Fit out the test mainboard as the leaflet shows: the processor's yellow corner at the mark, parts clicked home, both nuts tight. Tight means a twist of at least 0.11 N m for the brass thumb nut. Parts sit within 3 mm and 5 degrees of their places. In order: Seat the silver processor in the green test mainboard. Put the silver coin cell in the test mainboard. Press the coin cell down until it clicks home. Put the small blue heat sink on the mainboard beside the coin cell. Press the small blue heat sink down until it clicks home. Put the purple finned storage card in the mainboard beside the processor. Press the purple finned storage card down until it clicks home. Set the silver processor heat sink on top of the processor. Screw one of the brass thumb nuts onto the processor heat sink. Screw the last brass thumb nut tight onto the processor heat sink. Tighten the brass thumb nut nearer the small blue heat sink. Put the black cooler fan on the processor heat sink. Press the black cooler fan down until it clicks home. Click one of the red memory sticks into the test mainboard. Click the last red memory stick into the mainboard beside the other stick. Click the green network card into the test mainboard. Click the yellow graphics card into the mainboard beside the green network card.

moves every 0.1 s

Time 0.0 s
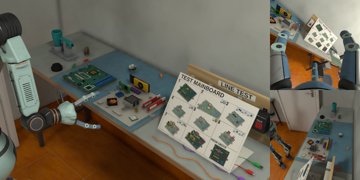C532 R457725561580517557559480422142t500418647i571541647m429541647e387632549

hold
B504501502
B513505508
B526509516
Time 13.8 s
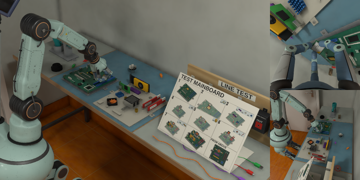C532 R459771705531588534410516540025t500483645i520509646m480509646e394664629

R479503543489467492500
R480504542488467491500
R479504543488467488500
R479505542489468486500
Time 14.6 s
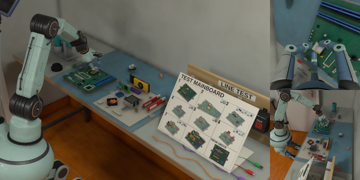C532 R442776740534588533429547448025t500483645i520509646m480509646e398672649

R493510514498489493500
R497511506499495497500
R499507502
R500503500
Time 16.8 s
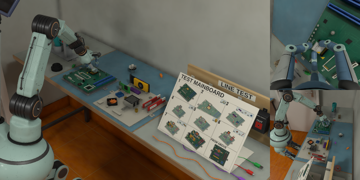C532 R440780744536587535438550440025t500483645i520509646m480509646e398674653

R497503500498499502500
R498503500499499502500
R499503500
R500502500
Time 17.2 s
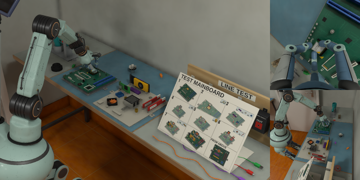C532 R439781744534588533437547438025t500483645i520509646m480509646e399675654

R500502500
R500502500
R500502500
hold
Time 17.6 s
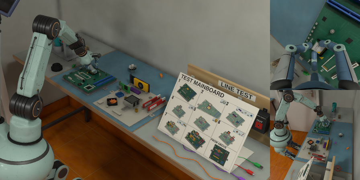C532 R439782744534588533437547438025t500483645i520509646m480509646e399675654

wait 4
Rt500498500i496501498m504501498
Rt500492501i501503500m499504500
Rt500488502i505505501m495506501
Rt500490501i505505501m495505501
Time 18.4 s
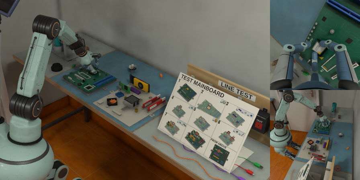C532 R439782744534588533437547438033t500476646i522512646m478512646e399675654

Ri505504501m495504501
hold
Ri504504500m496503500
Rm495504500
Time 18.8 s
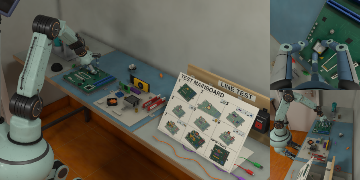C532 R439782744534588533437548438042t500470646i525514646m475514646e399675654

Rm496504501
Ri500499500
Rm496503502
R500500500i498498500
R499497500i499499500m496504502
R499493500m497503501
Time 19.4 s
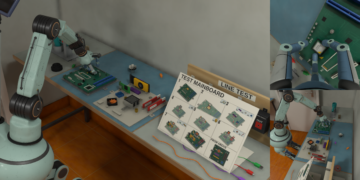C532 R439782744534588533437547438046t500470646i526515646m472517647e399675654

R500489500m502499500
R500489500m503498499
R500492500
hold
